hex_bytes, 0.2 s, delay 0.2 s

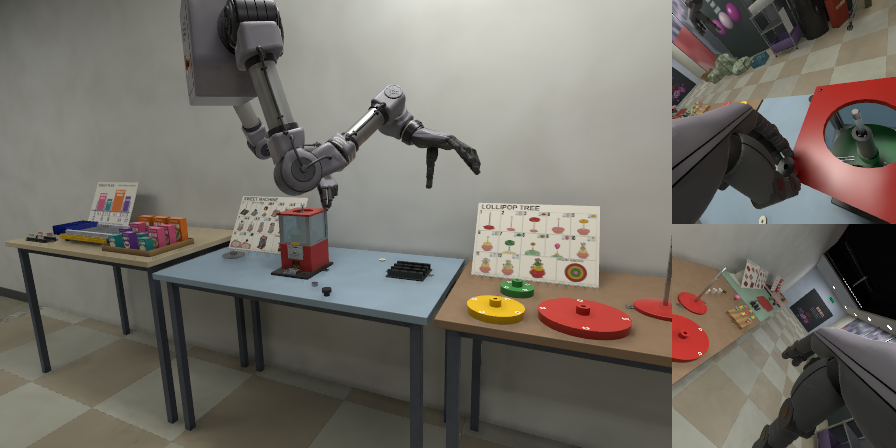R 284 90 993, 19 92 -33, 90 -30 -32, 96, tips 15 -12 123, 26 105 124, 5 106 125, -16 106 122, -40 102 103. L -58 253 1703, -1 100 1, -33 -1 94, 22, tips 15 -27 124, 22 -63 126, 5 -65 125, -12 -43 56, -28 -40 51. Base. Camera 524, -1 20 98, 100 4 0

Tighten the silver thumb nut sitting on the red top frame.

8008008008008008000008008008008008008008008008008008008008008008008007F97FC8087FF2B9A728007F48017FB81F80780080080080380881A80280A822800800800
